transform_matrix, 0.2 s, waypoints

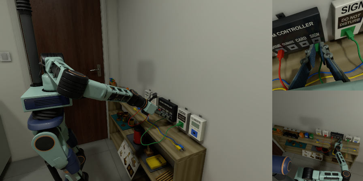R 636 -211 78, 82 -3 -57, -3 -100 0, 14. Base. Camera 113 -924 501, 39 88 -28, 91 -41 0
matrix: 0.567 -0.030 0.823 0.636 -0.017 -1.000 -0.025 -0.211 0.824 0.000 -0.567 0.078; gripper: 0.014
base: 0.000 0.000 0.000

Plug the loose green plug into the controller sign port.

matrix: 0.566 -0.029 0.824 0.654 -0.017 -1.000 -0.024 -0.211 0.824 -0.001 -0.566 0.079; gripper: 0.000
